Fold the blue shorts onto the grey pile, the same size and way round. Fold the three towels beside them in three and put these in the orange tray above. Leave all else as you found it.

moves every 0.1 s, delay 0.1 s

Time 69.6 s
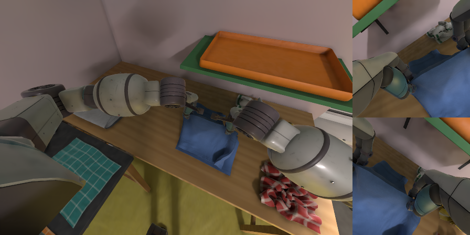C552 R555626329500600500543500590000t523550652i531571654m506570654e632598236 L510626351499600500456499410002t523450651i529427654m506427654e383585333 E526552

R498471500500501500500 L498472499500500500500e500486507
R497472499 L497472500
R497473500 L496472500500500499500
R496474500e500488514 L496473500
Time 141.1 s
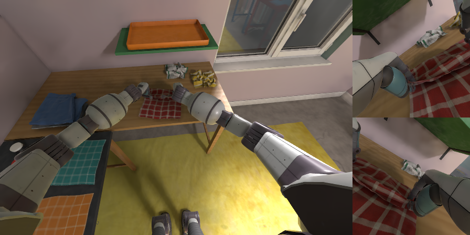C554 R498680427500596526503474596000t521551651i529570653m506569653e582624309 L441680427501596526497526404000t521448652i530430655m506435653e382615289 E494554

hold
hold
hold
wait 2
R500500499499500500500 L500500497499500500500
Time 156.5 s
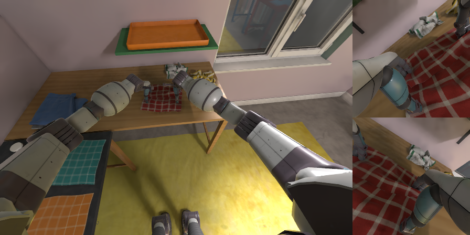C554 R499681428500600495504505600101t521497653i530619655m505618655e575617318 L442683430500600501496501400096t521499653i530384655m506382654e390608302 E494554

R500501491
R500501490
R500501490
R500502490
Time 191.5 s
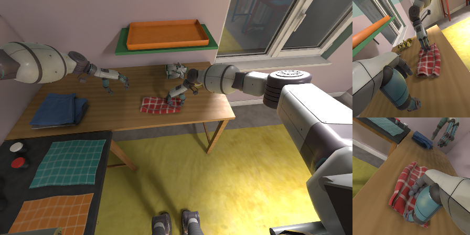C554 R497682408500600500400500504047t521524653i530592655m506592654e590580335 L403648408508600503410509456076t522490653i530394655m506394654e359542303 E494554

R500508500
R500506500
R500506500500500500500m499501501
hold
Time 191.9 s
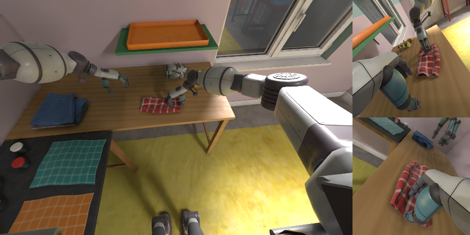C554 R496684408500600500400500504047t521524653i530592655m506592654e588583335 L403648409508600504410509456076t522490653i530394655m506394654e359542303 E494554

hold
R500505500m500502501
R500504500i501502500
hold
hold
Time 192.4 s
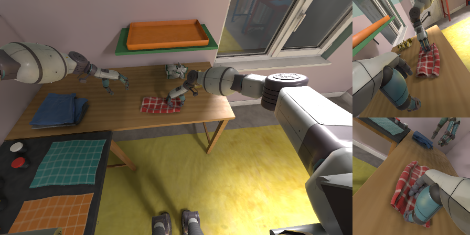C554 R496684408499600500400499504047t521524653i530591654m506591654e589583334 L403649409508600503410509456076t522490653i530394655m506394654e359542303 E494554

Ri500501500m500501500
Rt501509499i500495500m500498500
R500503500t502518497i500489498m500495499
Rt502524495i500485497m500492498
R501503500t502523494i500484496m500490498
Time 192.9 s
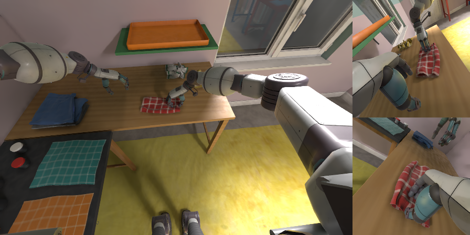C554 R496684408500600500400500504030t522536651i530584653m506588653e589583334 L403649408508600503410509456076t522490653i530394655m506394654e359542303 E494554

R501503500t501512497i500491498
Rt500501501i500498501m500496501
R500503500t499494503i500502502
Rt499493503i500502502
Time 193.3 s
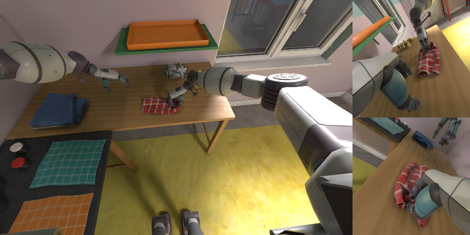C554 R496684408500600500400500504009t523549649i530575652m506580652e589583334 L403648409508600504410509456076t522490653i530394655m506394654e359542303 E494554

R501505500t499494502m500499501
Rt499495501i500502501
Rt499496501i500503501
Rt500496501i500504501m500500501
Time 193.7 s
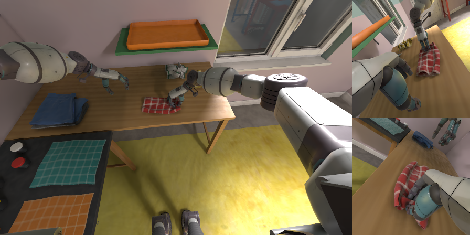C554 R496684408499600500400499503015t522541651i530575653m506579653e588583334 L403648409508600504410509456076t522490653i530394655m506394654e359542303 E494554

Rt500494501i500506501m500503501
R501504500t500492502i500508502m500505502
Rt499491502i500508502m500506502
Rt499491501i500508501
Rt499492501i500507501m499505502
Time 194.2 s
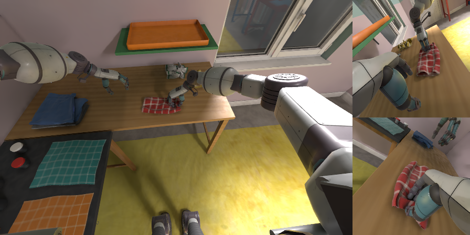C554 R496684408500600500400500504024t522536653i530580654m506581653e588583334 L403648409508600503410509456076t522490653i530394655m506394654e359542303 E494554

Rt500493501i500507501m499505502
Rm499506502
R500504500t500501500i500501500m500502501
Rt500508499i500496499m500498500
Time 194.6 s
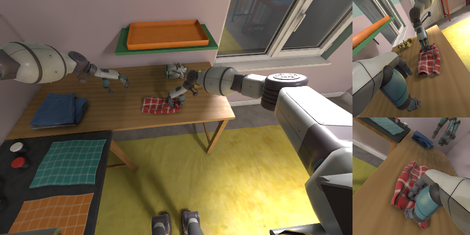C554 R496684408500600500400500504033t521531653i530585654m506584654e589583334 L403648409508600504410509456076t522490653i530394655m506394654e359542303 E494554

Rt501515497i500491498m500496499
Rt502521494i500487497m500494498
Rt503524492i500485496m500492498
R501503499t502518494i500488497m500493499
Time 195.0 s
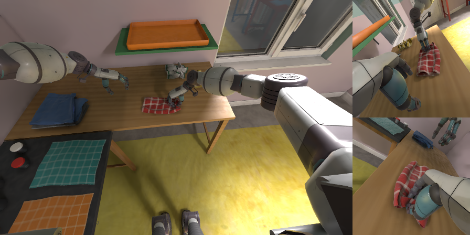C554 R496684408500600500400500504010t523547650i530575652m506580652e589583334 L403648408508600503410509456076t522490653i530394655m506394654e359542303 E494554

R501503499t501511497i500492498
R501504500t500506499i500494499
R501505500t500502500i500496499m500497500
Rt499499501i500498500m500498501
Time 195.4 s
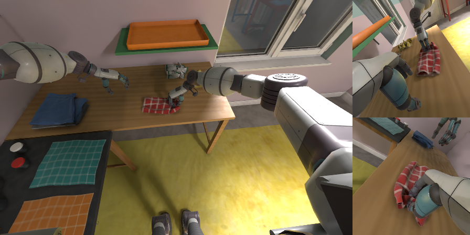C554 R496684408500600500400500504003t523551649i530573653m506576652e588583334 L403648409508600504410509456076t522490653i530394655m506394654e359542303 E494554

Rt499497501i500500501m500499501
Rt499496502i500501501m500500501
Rt499496502
Rt499495501i500503501m500501501
Rt499496501i500504501m500503501
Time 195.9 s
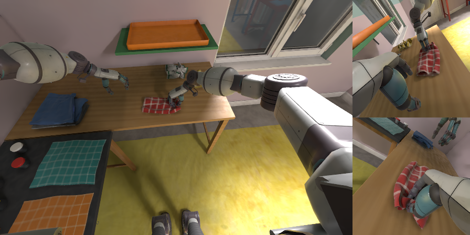C554 R496684408499600500400499504007t522546652i530573653m506575653e588583334 L403648409508600504410509456076t522490653i530394655m506394654e359542303 E494554

Rt499494502i500503502m500501502
Rt500498501i500500501m500499501
R501505499t500497501i500502501m500501501
R501505499t501510498i500496499m500498500
Rt502519494i500490496m500495498
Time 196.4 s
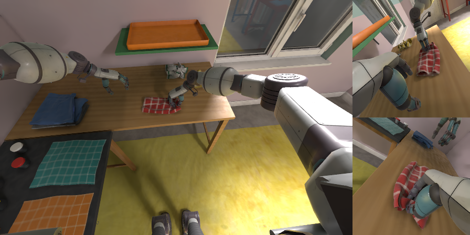C554 R496684408500600500400500504010t521543653i530573654m506575654e588583334 L403648409508600504410509456076t522490653i530394655m506394654e359542303 E494554

R501504500t503527489i500484493m501492497
Rt503524490i500484494m501492497
R501504500
Ri499484494
